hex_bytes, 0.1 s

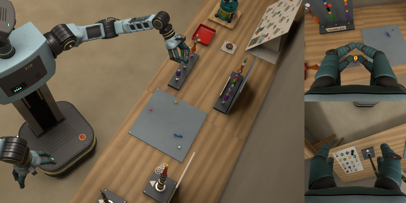R -373 1107 292, 0 100 0, 75 0 66, 112, tips 19 -66 131, 19 66 131, -19 66 131, -19 -66 131. L 208 1220 882, 54 71 -45, -64 0 -77, 0, tips 19 8 130, 19 -5 130, -19 -12 131, -19 14 131. Base. Camera 2239, 4 88 46, 100 -5 0

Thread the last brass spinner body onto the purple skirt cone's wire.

8008008008008008000008008008008008008008008008008008008007B580D84A800800800FFF800800800800800800800800800800800800800800800
